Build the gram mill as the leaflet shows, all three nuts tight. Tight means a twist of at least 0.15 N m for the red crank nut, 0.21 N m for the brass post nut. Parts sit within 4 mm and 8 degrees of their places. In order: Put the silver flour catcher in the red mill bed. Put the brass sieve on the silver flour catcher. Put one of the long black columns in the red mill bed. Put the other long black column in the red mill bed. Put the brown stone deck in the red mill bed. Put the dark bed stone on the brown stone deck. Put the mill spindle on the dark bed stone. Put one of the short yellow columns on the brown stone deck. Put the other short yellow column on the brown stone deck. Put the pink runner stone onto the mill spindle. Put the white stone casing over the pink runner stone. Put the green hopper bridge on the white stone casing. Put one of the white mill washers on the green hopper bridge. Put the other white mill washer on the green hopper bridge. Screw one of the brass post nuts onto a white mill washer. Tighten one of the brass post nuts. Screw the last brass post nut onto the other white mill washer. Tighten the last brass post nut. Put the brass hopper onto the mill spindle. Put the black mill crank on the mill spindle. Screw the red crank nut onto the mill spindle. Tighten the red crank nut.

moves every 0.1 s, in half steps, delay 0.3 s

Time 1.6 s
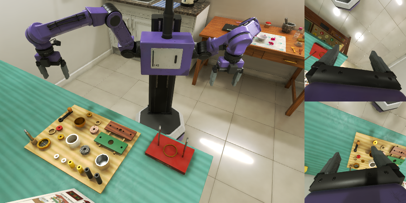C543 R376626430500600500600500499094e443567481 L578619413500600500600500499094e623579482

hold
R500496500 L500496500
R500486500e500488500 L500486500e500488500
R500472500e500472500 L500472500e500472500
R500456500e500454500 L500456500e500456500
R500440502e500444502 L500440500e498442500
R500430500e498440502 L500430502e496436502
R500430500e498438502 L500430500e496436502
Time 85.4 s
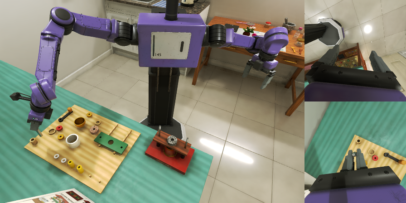C543 R375646367451587490481501598013e397561448 L621623423500600500550500413094e650606492

R662484488500472500500e543462465
R662484490500470500500e549462461
R664486490500470500500e555464457
R662486490502470498500e561466455
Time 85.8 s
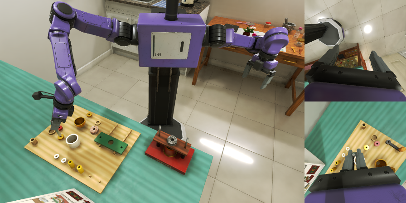C543 R398643365452586483467500594013e402556445 L621622423500600500550500413094e650606492

R662486490502472498500e565470453
R662486488500472498500e571472450
R664486490500472498500e575474450
R664486490500472500500e579478450
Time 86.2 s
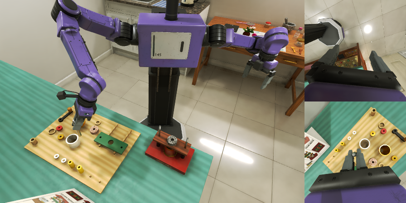C543 R422640364455586477453500589013e411550438 L621623423500600500550500413094e650606492

R664486490500472500500
R662486488500470500500
R662484488500470498500
R662484488500470498500e589494460
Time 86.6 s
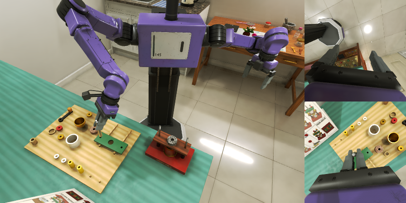C543 R443638362459586471443500582013e419547433 L621623423500600500550500413094e650606492

R662484490500472498500e589500462
R662486490500472498500e589506464
R660486490500472498500e591510468
R654488491500472500500e591514470
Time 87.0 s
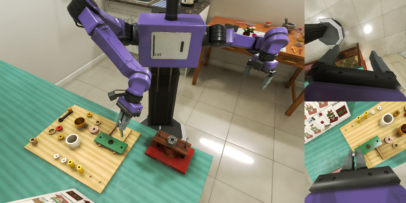C543 R469636360464586465430500572013e436545425 L621623423500600500550500413094e650606492

R650490491500474500500e589516474
R642492491500474500500e587520476
R634496493500476498500e584524480
R616504493498480498500e572526484
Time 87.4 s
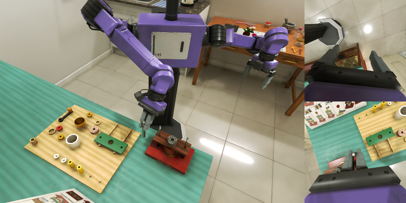C543 R493634359469587461421499561013e450547420 L621623423500600500550500413094e650606492

R592512494498484498500
R560512495
hold
R512504498500496500500
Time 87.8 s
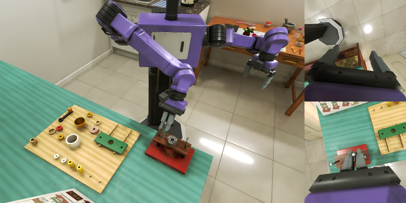C543 R510634358473587458415499552013e459549418 L621623423500600500550500413094e650606492

hold
hold
hold
hold
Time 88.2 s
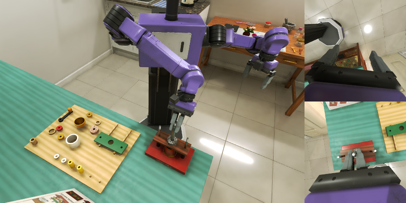C543 R518635357476587456413500549013e464552417 L621623423500600500550500413094e650606492

R498500500
R498502502
R498506502
R498510502
R500512500
R500512500
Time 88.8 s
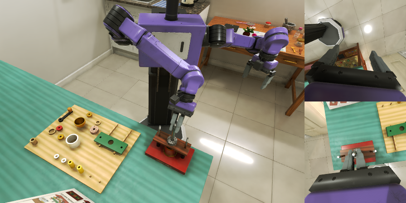C543 R518636357476587456412500548013e464552416 L621623423500600500550500413094e650606492

R500512500
R500512500
R500512502
R500510502
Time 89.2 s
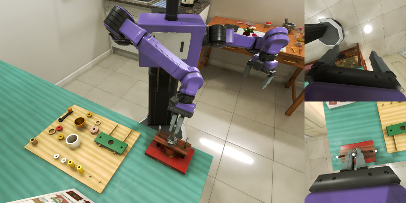C543 R518638357476587456412500548013e464553416 L621623423500600500550500413094e650606492

R500508502
R500504502500500500511
R500502500
hold
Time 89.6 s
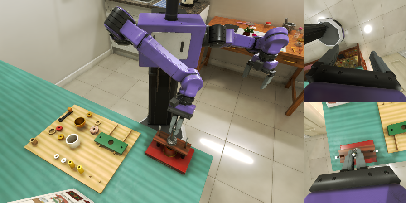C543 R518639357476587456412500548013e465553416 L621623423500600500550500413094e650606492

hold
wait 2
R500476502
R500448502
R500408500e482462520
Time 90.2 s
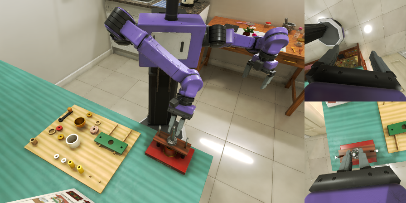C543 R518640357476587456412500548024e465553416 L621623423500600500550500413094e650606492

R494386500e475456525
R466392493500508500500e463458525
R436418485500514500500e450466521
R407462478500520500500e442480513
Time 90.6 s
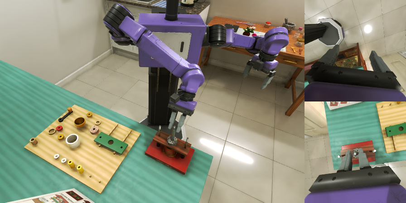C543 R518630357476587456412500548024e463549418 L621623423500600500550500413094e650606492

R393496474500522500518e440494507
R389524474500522500500
R393536474500522500500
R399542476500520500500
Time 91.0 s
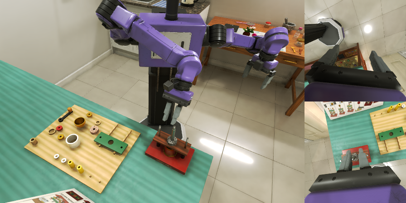C543 R510620355473587458416500553024e458545420 L621623423500600500550500413094e650606492

R405544478500520500500
R408544480500518500500e458518493
R410544480500518500500e460520493
R412546480500518500500e460524493
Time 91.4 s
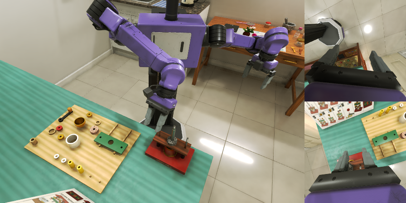C543 R492626351469587461423500563042e448546420 L621623423500600500550500413094e650606492

R414544480500518502500e464524493
R414544482500518502500
R414544482500518500500
R414544480500518500500
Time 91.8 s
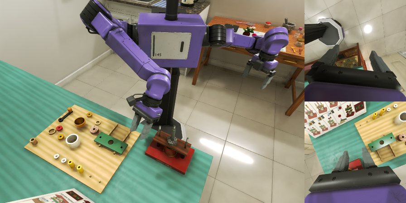C543 R481632349466587464428500569042e443549420 L621623423500600500550500413094e650606492

R414544480500518500500
R414546480500518500500
R414546482500518500500e470530495
R416544482500516500500e470532495
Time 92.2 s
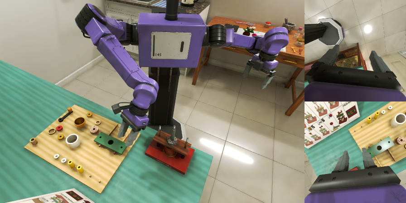C543 R468638346462587467435500576042e438552419 L621623423500600500550500413094e650606492

R416544482500516500500e470534495
R416544480500516500500e474534493
R414544482500518500500e476534493
R414544480500518500500e478536492
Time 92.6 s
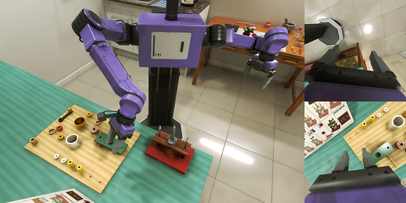C543 R455645343460587471442500581042e434556418 L621623423500600500550500413094e650606492

R414544480498518500500e480536492
R414544482498518500500e482538492
R414544482500518502500e484540492
R416546482500518500500
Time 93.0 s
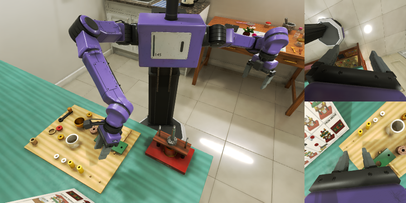C543 R441652339457587475450500587042e430563417 L621623423500600500550500413094e650606492

R416544480500516500500
R424542482500516500500
R432536486498514500500
R452524491
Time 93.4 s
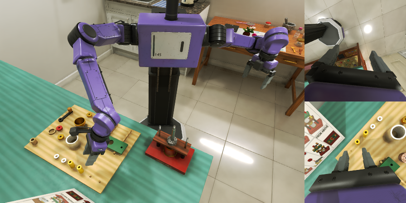C543 R429659336455587480459500591042e428569415 L621623423500600500550500413094e650606492

hold
hold
hold
hold
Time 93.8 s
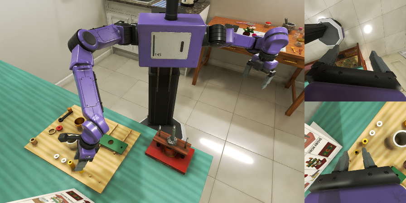C543 R420664335454587482464500593042e427573414 L621623423500600500550500413094e650606492

hold
R502516500
R502532500
R502544500
R500548500
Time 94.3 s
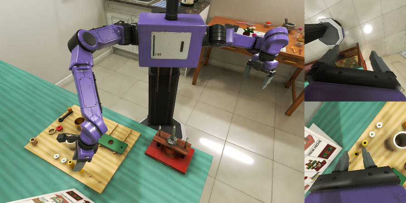C543 R420664334454587482464501593042e427573414 L621623423500600500550500413094e650606492

R500544500
R500538500
R500526500
hold
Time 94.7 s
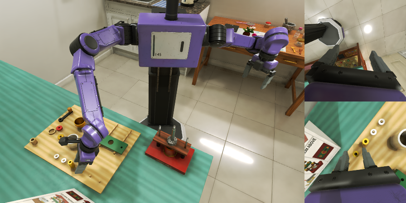C543 R420671334454587482464500593042e428577413 L621623423500600500550500413094e650606492

hold
R500502500500500500460
R500500500500500500460
R500500500502500500463
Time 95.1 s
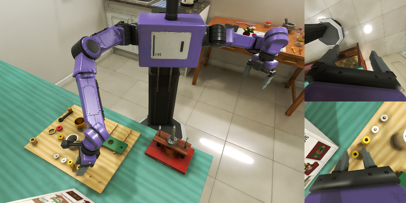C543 R420674334454587482464501593042e429579412 L621623423500600500550500413094e650606492

hold
hold
hold
hold
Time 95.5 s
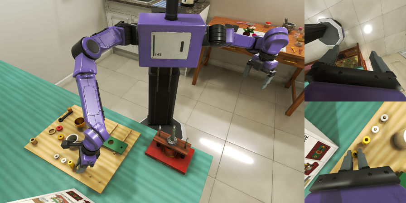C543 R420674334454587482464500593019e429579412 L621623423500600500550500413094e650606492

R500484500e492494504
R500468500e488484508
R500444500e484470512
R504426500e484456518
R532408497500494500500e494446514
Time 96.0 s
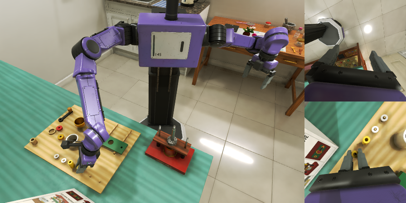C543 R420673334454587482464500593019e429579412 L621623423500600500550500413094e650606492

R564396493500490500500e508440512
R598398488500484500500e526442505
R622404485500480502500e542448499
R636414485500476502500e550456495
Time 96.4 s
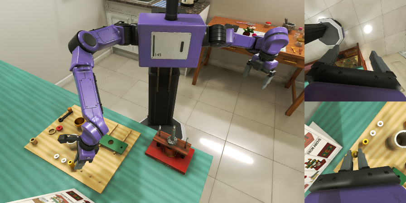C543 R423661334454587481462500593019e427572415 L621622423500600500550500413094e650606492

R642420483500474502500
R648426485500474500500
R650432487500474500500
R654436493500474498500e568476492
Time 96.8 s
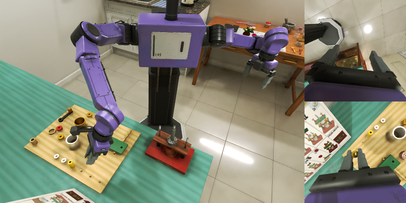C543 R441647332456586476452500588019e434564414 L621623423500600500550500413094e650606492

R654442501500472500500e568480492
R656448509500472500500e566482497
R656452517500472500500e568482498
R659460526500472500500
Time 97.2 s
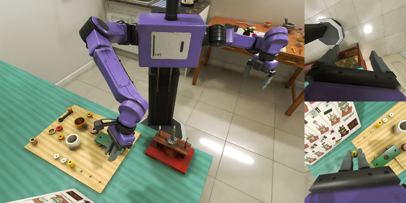C543 R464637330460587470441500581019e444560413 L621623423500600500550500413094e650606492

R659466534500470500500
R657476545500470500500
R655482551500470500500e568488506
R651488557500472498500e566492509
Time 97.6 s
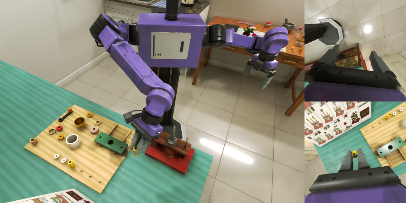C543 R487631333464586465430500571019e454558413 L621623423500600500550500413094e650606492

R647494559500472498500e566496509
R639498559502474498500e566500509
R631504557502476500500e566504511
R611512550500478500500e558510507
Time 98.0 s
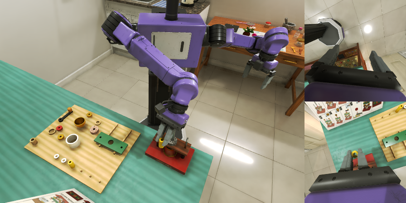C543 R510628341470586460420500560019e465556414 L621623423500600500550500413094e650606492

R589520540500482500500
R557518525
hold
R512506506
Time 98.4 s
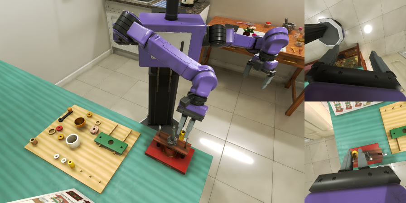C543 R528629349474586457414500550019e474557415 L621623423500600500550500413094e650606492

hold
hold
hold
hold
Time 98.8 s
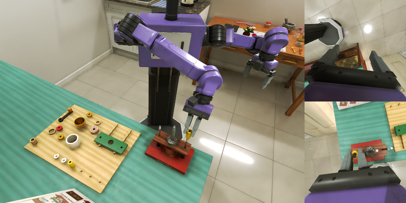C543 R531631350476587456412500548019e476558416 L621623423500600500550500413094e650606492

R498502500
R498504500
R498506500
R498508500
R498510500
R500512500
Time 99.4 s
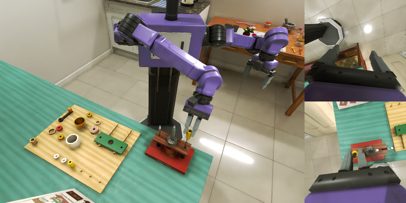C543 R531631350476587456412500548019e476558416 L621623423500600500550500413094e650606492

R500512500
R500512500
hold
hold
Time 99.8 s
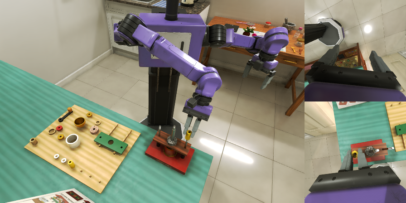C543 R531633350476587456412500548019e476559415 L621623423500600500550500413094e650606492

hold
hold
R500524500
R500550500
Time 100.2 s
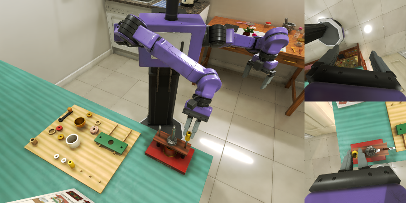C543 R531634350476587456412500548019e476559415 L621623423500600500550500413094e650606492

R500574500
R500584500e510542486
R498576500
R500558500
R500534500
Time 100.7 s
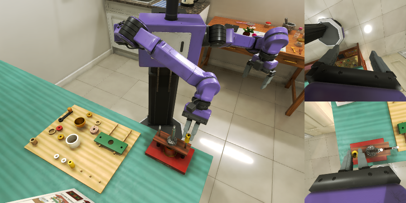C543 R531641350476587456412500548019e478563414 L621623423500600500550500413094e650606492

R500518500500500500511
R500506500
hold
hold
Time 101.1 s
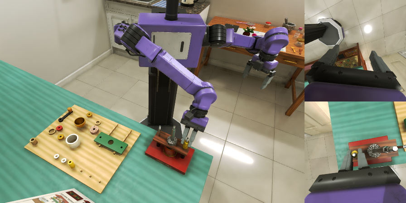C543 R531649350476587456412500548019e479566413 L621623423500600500550500413094e650606492

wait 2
R500474500
R500448500
R498408500
R494384500e476444517
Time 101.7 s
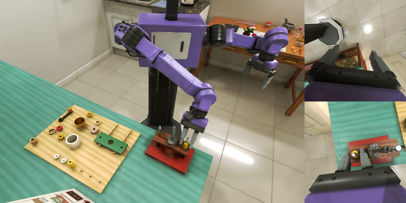C543 R531650350476587456412500548030e479567413 L621623423500600500550500413094e650606492

R466380491500506500500e460442515
R434392479500512500500e444448511
R395424464500518500500e430460506
R369456455500522500512e422472500
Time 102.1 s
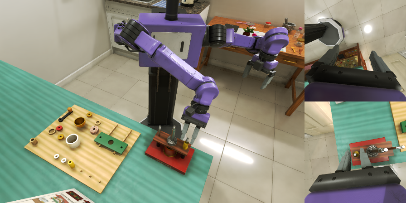C543 R531638350476587456412500548030e476559415 L621623423500600500550500413094e650606492

R355484451500524500500e418486496
R349502451500526500500e418496496
R349514455500526500500
R349524459500526500500
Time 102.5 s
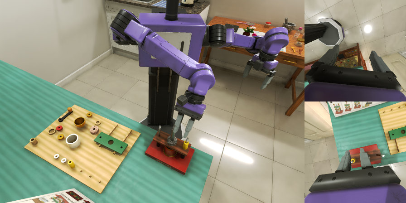C543 R517626345472586458417500555042e465554415 L621623423500600500550500413094e650606492

R351530467500524500500
R353536475502524500500e428512500
R360540481500522500500e430514500
R364544487500522502500e432518502
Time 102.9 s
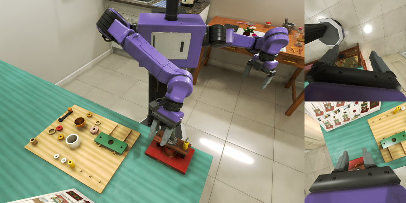C543 R495628338467587462425501566042e454554415 L621623423500600500550500413094e650606492

R370546493500522502500
R372548497500522500500
R376548501500520500500
R380550503500520500500e444520507
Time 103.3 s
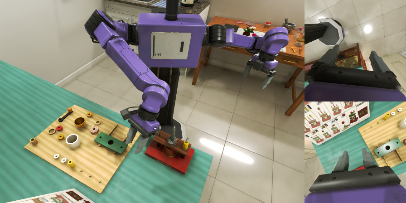C543 R474634335463587466433501574042e444557415 L621622423500600500550500413094e650606492

R384548505500518500500e444524507
R386550507500518500500
R390548506500518500500
R392550508500518500500
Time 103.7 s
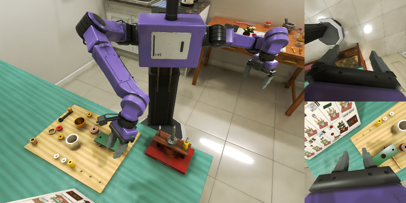C543 R456641335460587470441500581042e435559416 L621623423500600500550500413094e650606492

R396548510500518500500
R398548512500516500500
R400546512500516502500e462528509
R404548512500516500500e462530509
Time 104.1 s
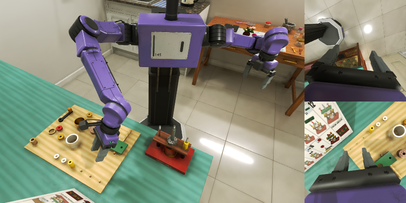C543 R439648336458587474449500586042e429563417 L621623423500600500550500413094e650606492

R404548512500516502500e464536507
R406546512500516500500e468532507
R410546514500514500500e472528507
R418542514500512500500e474528507
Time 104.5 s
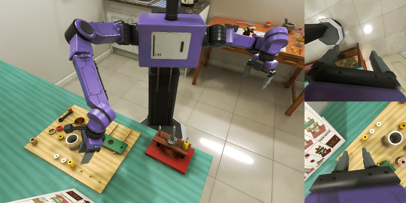C543 R425655338455587478456500590042e423567418 L621623423500600500550500413094e650606492

R440532511
R464520507500506500500
hold
hold
